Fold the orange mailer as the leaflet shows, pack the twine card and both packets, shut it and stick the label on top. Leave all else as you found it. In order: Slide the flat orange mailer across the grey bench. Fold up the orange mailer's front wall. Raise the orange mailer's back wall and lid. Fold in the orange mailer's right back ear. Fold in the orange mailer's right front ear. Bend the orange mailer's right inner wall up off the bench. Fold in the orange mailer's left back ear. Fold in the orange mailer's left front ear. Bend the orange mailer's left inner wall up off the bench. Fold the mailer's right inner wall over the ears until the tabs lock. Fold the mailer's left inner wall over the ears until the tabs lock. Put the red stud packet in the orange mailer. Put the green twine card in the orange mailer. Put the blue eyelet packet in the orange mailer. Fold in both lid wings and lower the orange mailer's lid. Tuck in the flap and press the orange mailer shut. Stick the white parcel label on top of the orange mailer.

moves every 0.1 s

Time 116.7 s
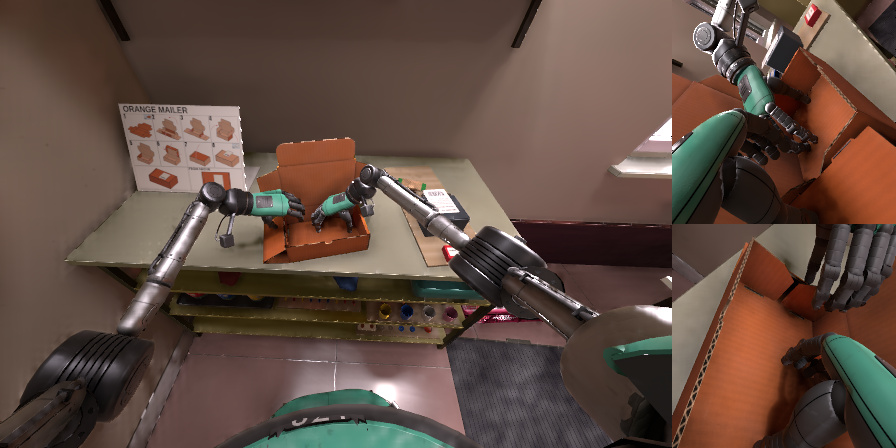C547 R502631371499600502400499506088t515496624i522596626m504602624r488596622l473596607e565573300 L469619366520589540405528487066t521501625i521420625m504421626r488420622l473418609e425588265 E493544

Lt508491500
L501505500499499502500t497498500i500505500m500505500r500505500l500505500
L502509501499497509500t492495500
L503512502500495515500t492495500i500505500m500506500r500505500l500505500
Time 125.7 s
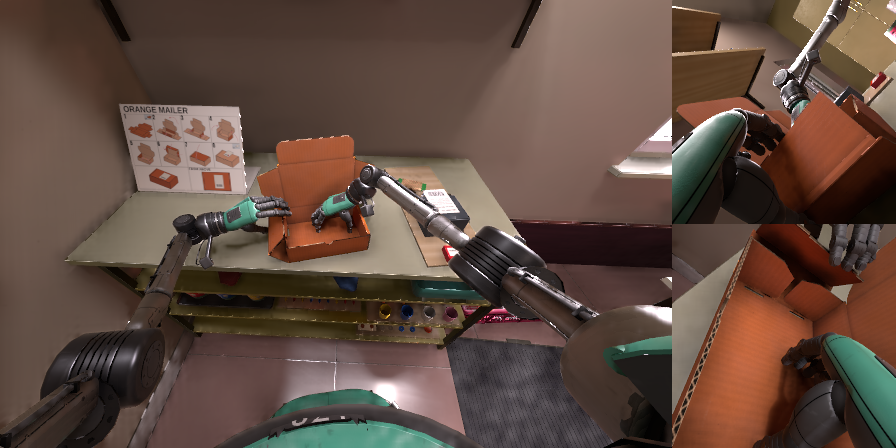C547 R502631371499600502400499506088t515496624i521596626m503602624r488596622l473596607e565573300 L463616363568561542434575497083t516507624i521409626m504410625r488408622l473413610e429588267 E493544

L515495505501504506500i500511500m500511500r500511500l499501499
L515498505500503508500t499493501i500499500m500499500r500504500l499497498
L515501505499502510500t499478503i500502501m500499500l499496498
L512504504499500512500t500462501i499510499m500502499l499496498
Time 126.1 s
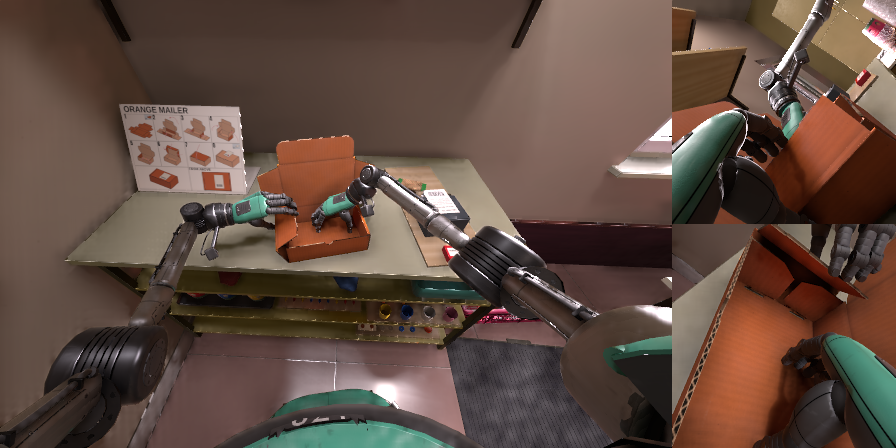C547 R502631371499600502400499506088t515496624i521596626m503602624r488596622l473596607e565573300 L468615364562568540426568500077t516506624i521413626m504415625r488416622l474417611e430588268 E493544

L508505504499499514500t501456499i499520499m500508499l499496498
L505506504498498514500t501459498i500523498m500509498
L504507504497497513500i500524497m500510498r500501500l499498498
L503507504497495514500t500461497
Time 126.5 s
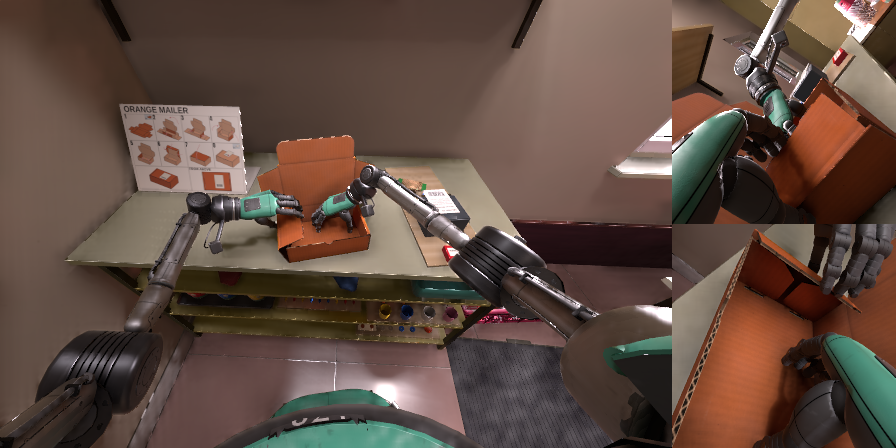C547 R502631371499600502400499506088t515496624i521596626m503602624r488596622l473596607e565573300 L469617365546580539414551496072t516501625i521413626m504416625r488416622l473416611e428589266 E493544

L503508505498495515500t501461497
L504508506498494515500i499521498
L503507506498494514500e493498499
L502505505499496508500
